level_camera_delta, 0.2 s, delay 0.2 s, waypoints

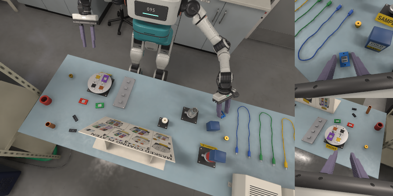R -323 719 660, -3 82 -57, -100 0 6, 44. L 519 888 292, 26 82 -51, -89 0 -45, 50. Base. Camera 910, 4 92 40, 100 -4 0

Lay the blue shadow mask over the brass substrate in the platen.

R500500500 L499503500499500500460 B500500500
